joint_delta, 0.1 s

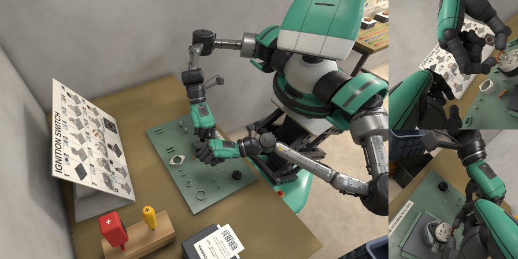R joints 108 40 -83 98 107 -63 -32, 538 -25 91, 8 -1 -100, 7 100 0, 7, tips 18 31 107, 18 62 108, 7 44 64, -10 42 57, -22 41 52. L joints 88 56 -78 123 17 -43 54, 605 67 89, 60 -14 -79, -63 53 -57, 2, tips 17 -34 106, 18 -60 107, 6 -44 74, -10 -40 66, -21 -40 59. Torso joints 129. Base. Camera 851 440 745, -34 -58 -74, -87 50 0

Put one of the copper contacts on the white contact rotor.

R498502500501499505507493t501502498i501496498m500500500r500500500l500500500 Lt500500500i500500500m500500499l499500499 B500500500
